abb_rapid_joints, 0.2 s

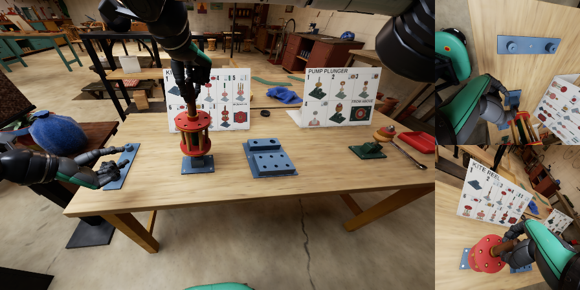R joints 132 9 -101 81 85 -92 93, 557 32 1078, 0 1 -100, 91 -41 -1, 18, tips 15 30 124, 24 62 125, 6 64 125, -10 42 56, -22 42 51. L joints 53 99 -53 130 -76 34 -23, 478 239 933, 68 -72 -14, 9 -11 99, 18, tips 15 -24 125, 15 -70 126, 6 -43 74, -10 -40 66, -22 -39 59. Torso joints 196. Base. Head -5 32. Camera 170 -8 1248, 73 -7 -68, -9 -100 2
T_ROB_R: MoveAbsJ [132.0,9.2,-100.5,81.2,84.9,-91.9,93.2], vmax, fine, tool0;
T_ROB_R: g_MoveTo 17.7;
T_ROB_R: Set_thumb [14.6,30.4,123.9];
T_ROB_R: Set_index [23.8,62.3,124.8];
T_ROB_R: Set_middle [6.4,63.7,125.4];
T_ROB_R: Set_ring [-10.3,41.9,56.3];
T_ROB_R: Set_little [-21.8,41.5,51.2];
T_ROB_L: MoveAbsJ [52.5,98.5,-53.2,130.1,-76.4,34.2,-22.6], vmax, fine, tool0;
T_ROB_L: g_MoveTo 17.9;
T_ROB_L: Set_thumb [14.9,-23.7,124.7];
T_ROB_L: Set_index [14.7,-70.3,125.7];
T_ROB_L: Set_middle [6.5,-43.0,74.0];
T_ROB_L: Set_ring [-9.7,-40.4,66.1];
T_ROB_L: Set_little [-21.6,-38.6,59.4];
Set_torso [195.8];
Set_base [0.0,0.0,0.0];
Set_head [-5.0,32.1];

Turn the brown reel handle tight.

T_ROB_R: MoveAbsJ [130.4,-3.0,-102.1,63.8,88.6,-107.6,111.2], vmax, fine, tool0;
T_ROB_R: g_MoveTo 2.7;
T_ROB_R: Set_thumb [16.6,44.7,120.0];
T_ROB_R: Set_index [22.7,57.7,123.7];
T_ROB_R: Set_middle [5.8,55.0,122.3];
T_ROB_R: Set_ring [-10.4,42.8,55.8];
T_ROB_R: Set_little [-21.3,41.5,51.2];
T_ROB_L: MoveAbsJ [52.5,98.4,-53.2,130.1,-76.5,34.2,-22.6], vmax, fine, tool0;
T_ROB_L: Set_thumb [14.8,-24.4,124.6];
T_ROB_L: Set_index [14.9,-70.6,125.8];
T_ROB_L: Set_middle [5.9,-43.3,74.2];
T_ROB_L: Set_ring [-9.8,-40.7,65.4];
T_ROB_L: Set_little [-21.4,-38.6,59.4];
Set_head [-4.8,32.0];
